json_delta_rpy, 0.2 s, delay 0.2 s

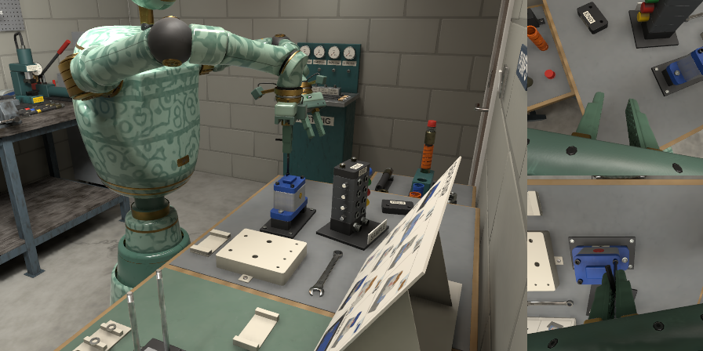R 514 -45 191, -1 1 -100, -22 97 1, 5. L 516 174 176, 48 -32 -82, -54 -84 0, 30. Base. Camera 908 -999 506, -41 84 -35, 90 43 0

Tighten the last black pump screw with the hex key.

{"right": {"position": {"x": 0.1, "y": 1.2, "z": 0.9}, "rotation": {"roll": -0.1, "pitch": 0.2, "yaw": -23.0}, "grip": 0.00}}
